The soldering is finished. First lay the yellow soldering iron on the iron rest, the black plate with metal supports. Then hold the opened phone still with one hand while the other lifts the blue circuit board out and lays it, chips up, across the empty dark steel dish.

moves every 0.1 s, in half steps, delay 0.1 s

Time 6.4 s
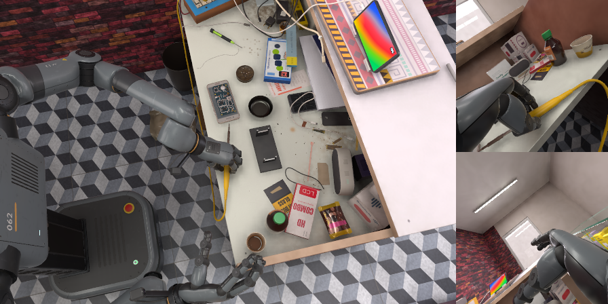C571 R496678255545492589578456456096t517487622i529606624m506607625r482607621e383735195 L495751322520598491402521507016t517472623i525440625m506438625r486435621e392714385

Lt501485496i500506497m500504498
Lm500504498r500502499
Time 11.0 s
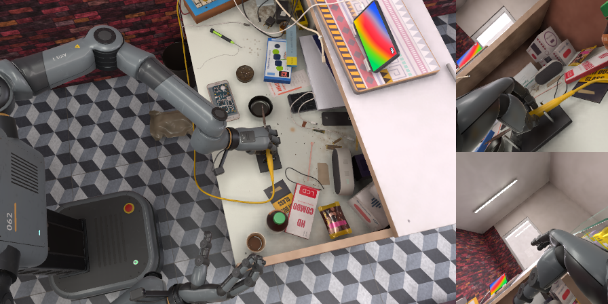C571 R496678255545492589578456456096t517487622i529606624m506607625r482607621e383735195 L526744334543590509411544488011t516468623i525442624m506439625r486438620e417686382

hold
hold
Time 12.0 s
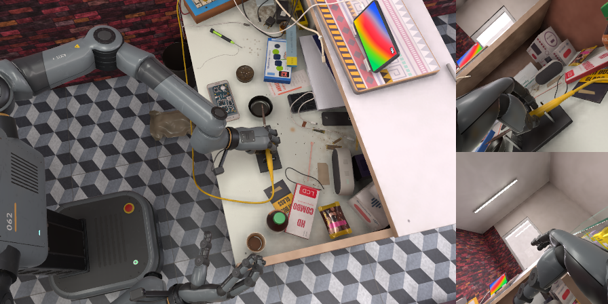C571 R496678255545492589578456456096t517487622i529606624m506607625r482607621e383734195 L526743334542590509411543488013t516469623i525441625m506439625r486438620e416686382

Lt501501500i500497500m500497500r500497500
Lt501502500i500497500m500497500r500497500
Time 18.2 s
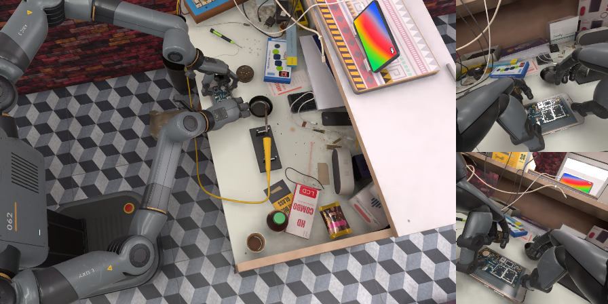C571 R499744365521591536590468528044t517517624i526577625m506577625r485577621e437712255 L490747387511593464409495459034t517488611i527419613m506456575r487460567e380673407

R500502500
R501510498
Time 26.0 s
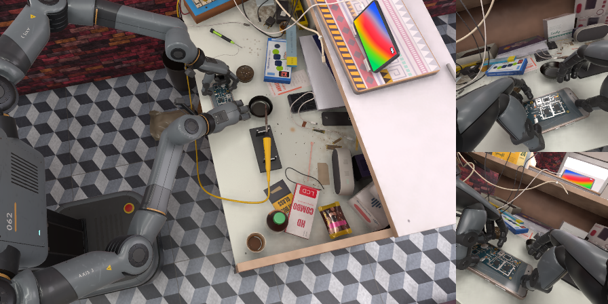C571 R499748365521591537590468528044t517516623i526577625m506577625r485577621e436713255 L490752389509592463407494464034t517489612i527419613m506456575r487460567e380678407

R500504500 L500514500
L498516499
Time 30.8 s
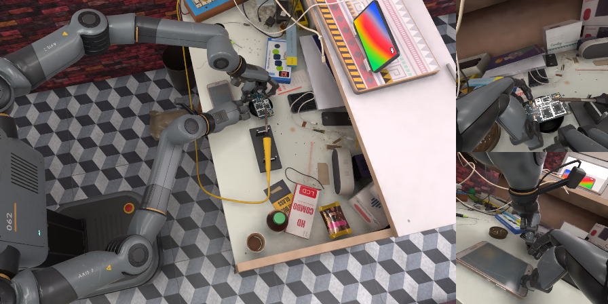C571 R499748365521591536590468528044t516516623i526577625m506577625r485577621e436713255 L521746380510593463409494458028t517483608i527423609m506455564r486457556e407683393

Rt500500501 L503502499500502500500t503489498
L504502495500508500500
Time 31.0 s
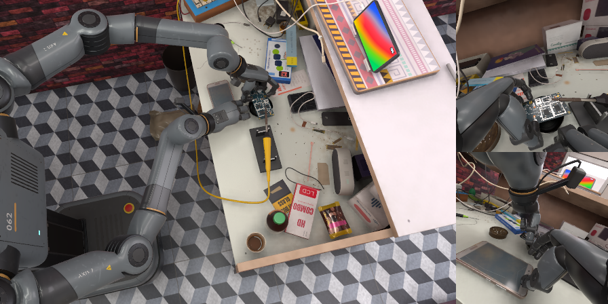C571 R499748365521591536590468528044t516516623i526577625m506577625r485577621e436713255 L521746380510593463409494459028t517483608i527423609m506455564r486457556e407683393

L506504492500512500500
L509506491500512500500
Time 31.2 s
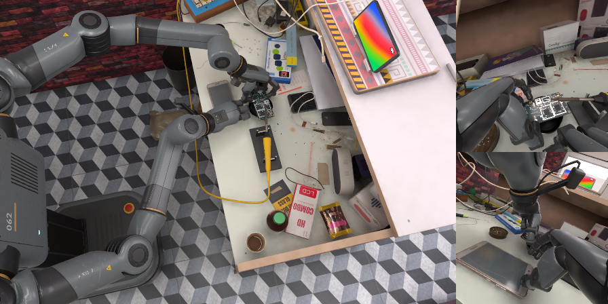C571 R499748365521591536590468528044t516517624i526577625m506577625r485577621e436713255 L521746379509593463408494462028t518484608i527423609m506455564r486457556e408684392

L507506494
Rt500499499 L503510499500502500500
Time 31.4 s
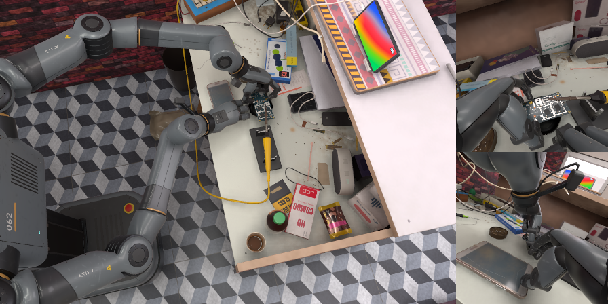C571 R499748365521591536590468528043t516517624i526577625m506577625r485577621e436713255 L522747378508592463406494466028t518484608i527423609m506455564r486457556e409685391

L500512500
Rt500499499 L500512500
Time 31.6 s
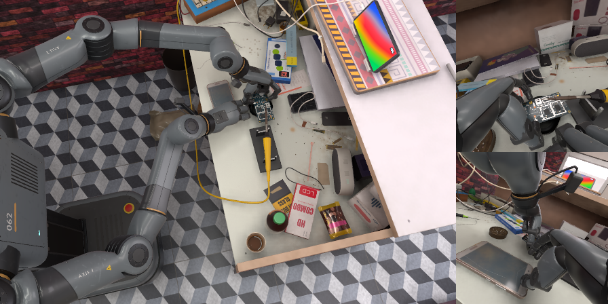C571 R499748365521591536590468528044t517517624i526577625m506577625r485577621e436713255 L522748378507593463406494466028t518484608i527423609m506455564r486457556e409686390

L502512501
L500500500
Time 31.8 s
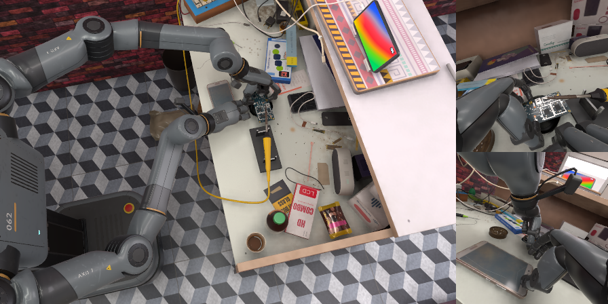C571 R499748365521591536590468528044t517516623i526577625m506577625r485577621e436713255 L522749378508592463406494466028t518484608i527423609m506455564r486457556e409686390

hold
hold
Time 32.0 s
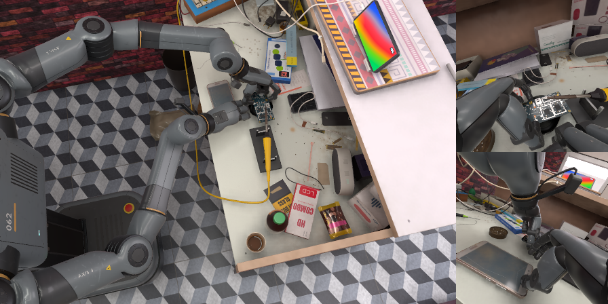C571 R499748365521591536590468528044t517516623i526577625m506577625r485577621e435713256 L522748378508593463406494466028t518484608i527423609m506455564r486457556e409686390

Rt500500501
hold
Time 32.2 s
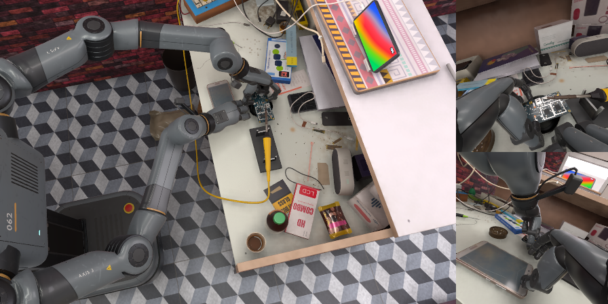C571 R499748365521591536590468528044t517516623i526577625m506577625r485577621e436713255 L522748378508593463406494466028t518484608i527423609m506455564r486457556e409686390

hold
R503496497 L502500501t501493499i500507498
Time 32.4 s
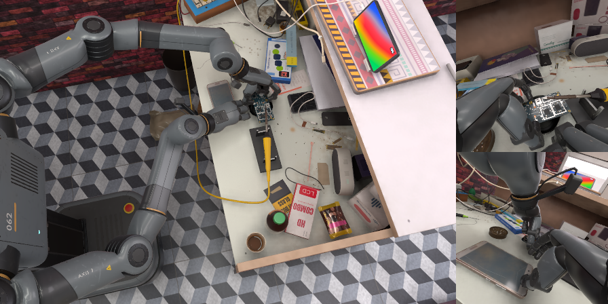C571 R499748365521591536590468528044t517517624i526577625m506577625r485577621e436713255 L522748378508593463406494466028t518484608i527423609m506455564r486457556e409686390

R503486495 L502498501t500499500i500501500
R500472491500498500500 L502494501t500501500i500499500
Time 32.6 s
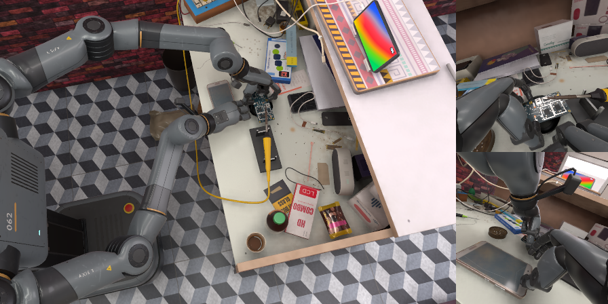C571 R499747364521591536590468528044t517516624i526577625m506577625r485577621e436713255 L522748378507592463406494466028t518484608i527423609m506455564r486457556e409686390

R494464484500496500500 L500490500t500502500i500498501
R489460475500494500500 L498484499t500503501i500497502
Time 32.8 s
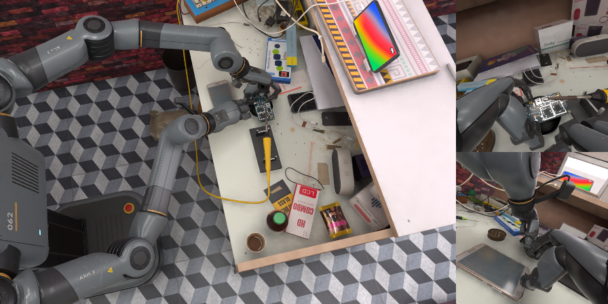C571 R499744363520591537590468529044t517516624i526577625m506577625r485577621e436713254 L522748378507592463406494466029t518484608i527423609m506455564r486457556e409686390

R484458468500490500500 L499482502t499505504i500496504m500501504r500501504
R480458462500486500500 L499478506i500497504m500500506r500501505
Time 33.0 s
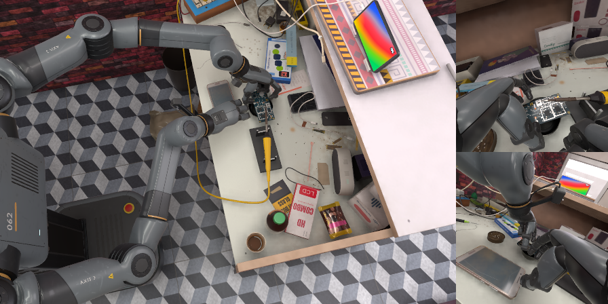C571 R498739361519591537589468532044t517516624i526577625m506577625r485577621e438714250 L522746378508593463406494466032t518486609i527421611m506455564r486457556e409685391

R475458458500484500500 L496472509m500500506r500501505
R475458458500484500500e515496443 L483464512502500496500t500500501m500500506r500501506
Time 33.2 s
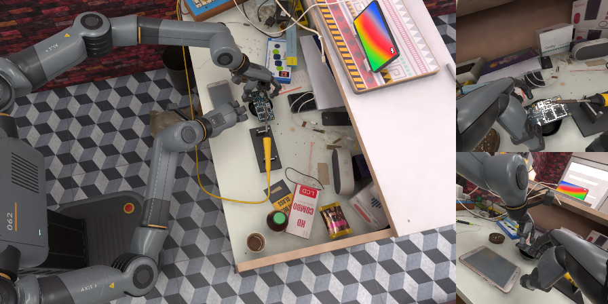C571 R495735356518591538587468537044t517516624i526577625m506577625r485577621e439715245 L522743379508593463406494466036t517489612i527418613m506456568r487458560e409684391

R478460461499486502500e515490448 L467458518503500493500m500500505r500501505
R482468467499488502500 L447458524506500487500m500501504r500501504
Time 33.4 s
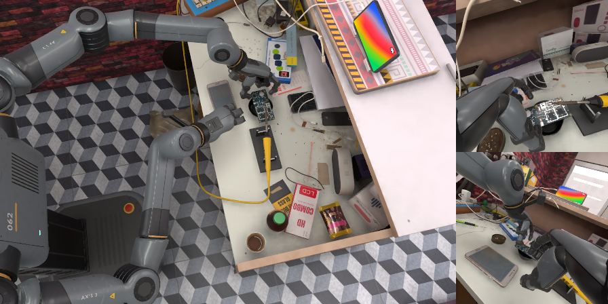C571 R493730352516591539585467541044t517516624i526577625m506577625r485577621e440715238 L520739381509593464406496466036t517489612i527418614m506456571r487459563e406682393

R486478478500490500500 L431460525508500484500
R492488488 L423464524508500482500r500500501
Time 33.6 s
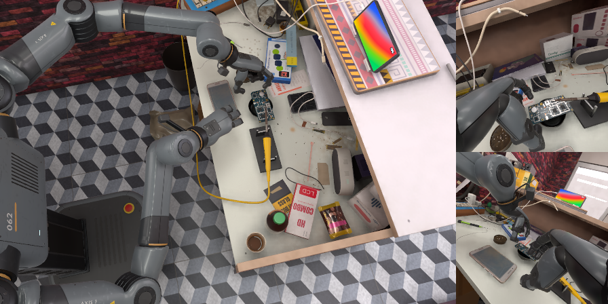C571 R491727348514591540583468545044t517516624i526577625m506577625r485577621e442714233 L514735383515593467406502466035t517489612i527418614m506456574r487460566e399678399

R497494497 L422466521509500480500m500500501
L433474516508500484500
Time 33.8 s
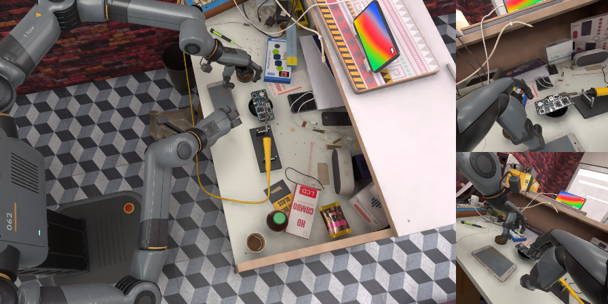C571 R490726348513591540582467546044t517516624i526577625m506577625r485577621e442713231 L506731386522593471407511466035t517489612i527418614m506456574r487460566e389674404

L451482510505500489500
L473492505
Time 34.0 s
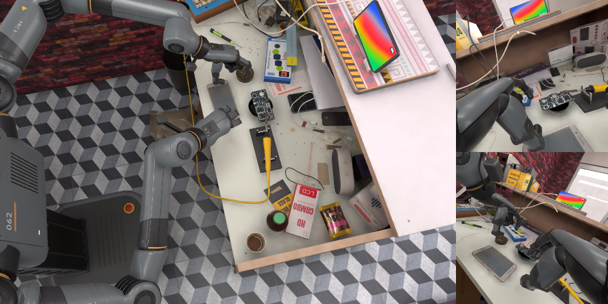C571 R490726348513591540582467546044t517516624i526577625m506577625r485577621e442713231 L499728388527592474408518466035t517489612i527418614m506456575r487460566e380669408

hold
hold
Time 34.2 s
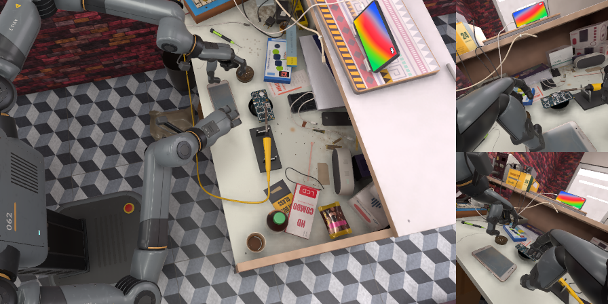C571 R490726348513591540583467546044t517516624i526577625m506577625r485577621e442713231 L497727388529592474408519466035t517489612i527418614m506456575r487460566e377667408

hold
hold
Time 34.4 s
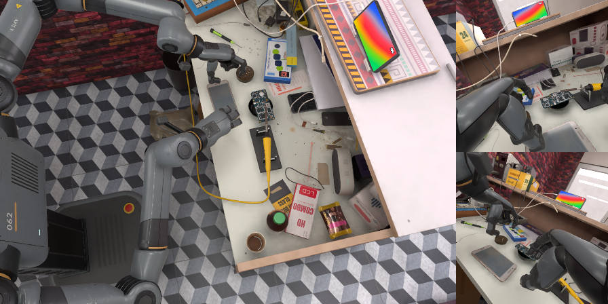C571 R490726348513591540583468546044t517516624i526577625m506577625r485577621e442713231 L497727388528592474408519466035t517489612i527418614m506456575r487460566e377667408

hold
hold
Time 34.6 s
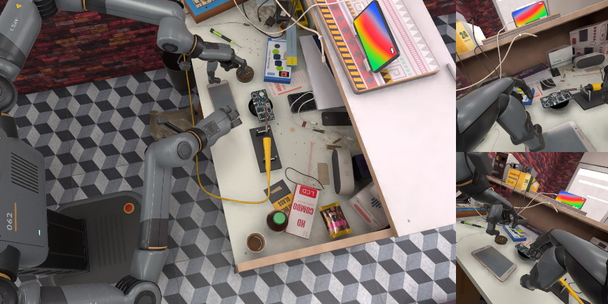C571 R490726348513591540583467546044t517516624i526577625m506577625r485577621e442713231 L497727388528592474408519466035t517489612i527418614m506456575r487460566e377667408

hold
hold
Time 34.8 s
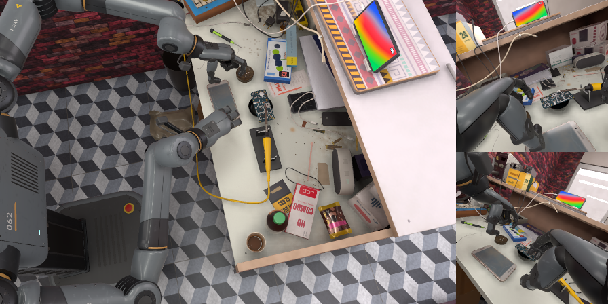C571 R490726348513591540583467546044t517516624i526577625m506577625r485577621e442713231 L497727388528592474408518466035t517489612i527418614m506456575r487460566e377667408

hold
hold
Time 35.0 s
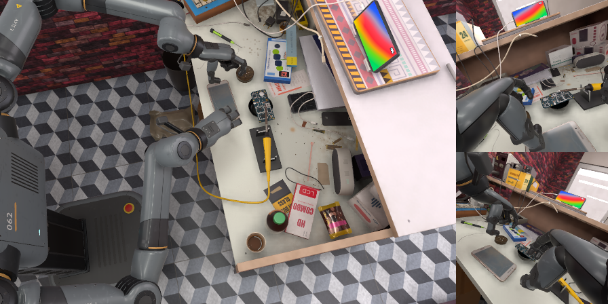C571 R490726348513591540583468546044t517516624i526577625m506577625r485577621e442713231 L497727388528592474408518466035t517489612i527418614m506456575r487460566e377667408

hold
hold
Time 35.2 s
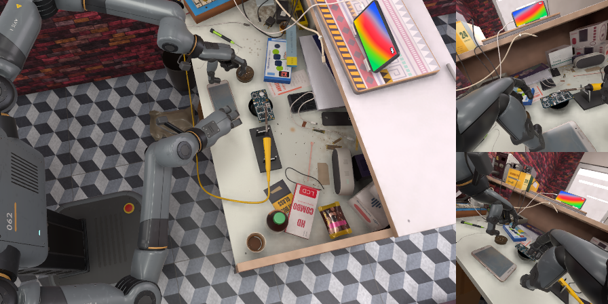C571 R490726348513591540583467546044t517516624i526577625m506577625r485577621e442713231 L497727388528592474408518466035t517489612i527418614m506456575r487460566e377667408

hold
hold
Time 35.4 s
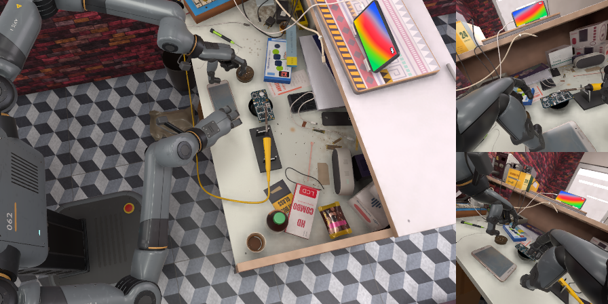C571 R490726348513591540583468546044t517516624i526577625m506577625r485577621e442713231 L497727388528592474408518466035t517489612i527418614m506456575r487460566e377667408

hold
hold
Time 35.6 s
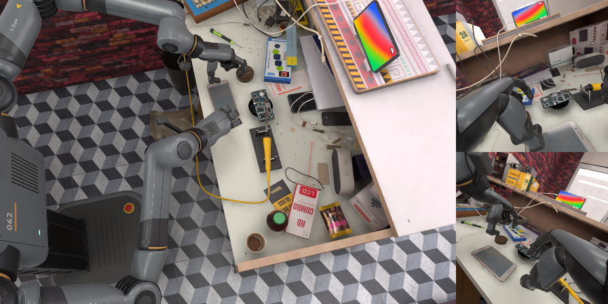C571 R490726348513591540583468546044t517516624i526577625m506577625r485577621e442713231 L497727388528592474408518466035t517489612i527418614m506456575r487460566e377667408

done
